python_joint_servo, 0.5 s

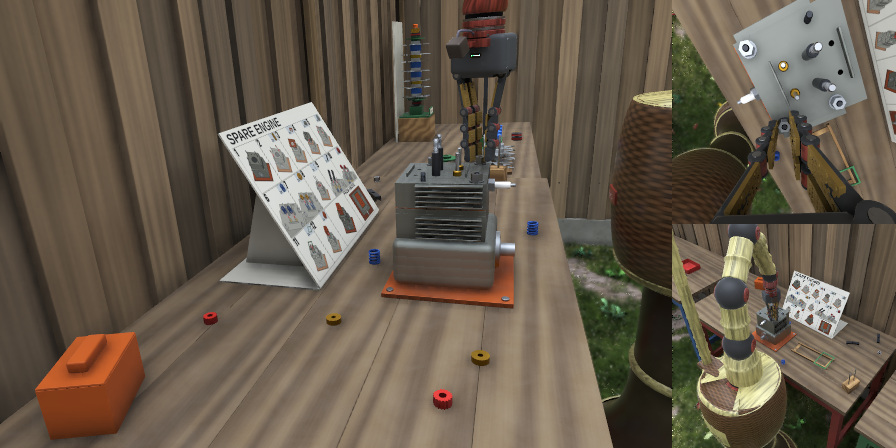R joints -27 5 37 104 0 34 140, 445 216 204, -1 -1 -100, 93 -38 0, 15. Torso joints 271. Base. Camera 405 1088 381, 31 -89 -33, -95 -31 -7
arm.servo_j([-0.480, 0.082, 0.654, 1.810, -0.003, 0.599, 2.438])
arm.gripper.move(0.015)
torso.move(0.271)
base.move(0.000, 0.000, 0.000)

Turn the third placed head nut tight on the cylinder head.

arm.servo_j([-0.479, 0.082, 0.656, 1.811, 0.003, 0.592, 2.926])
arm.gripper.move(0.030)
